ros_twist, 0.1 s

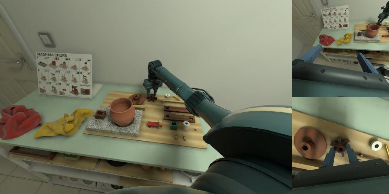R 594 -405 55, 12 -2 -99, -18 -98 0, 36. L 305 306 402, 79 -34 -52, -56 -74 -37, 110. Base. Head -32 39. Camera 102 -46 519, 66 -42 -63, -54 -84 0

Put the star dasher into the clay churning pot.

right_twist: {linear: {x: 0.000, y: 0.000, z: -0.009}, angular: {x: 0.00, y: 0.00, z: 0.00}}
right_gripper: {position: 0.036}
left_twist: {linear: {x: 0.000, y: 0.000, z: 0.000}, angular: {x: 0.00, y: 0.00, z: 0.00}}
left_gripper: {position: 0.110}
cmd_vel: {linear: {x: 0.000, y: 0.000}, angular: {z: 0.00}}
head: {pan: 0.00, tilt: 0.00}
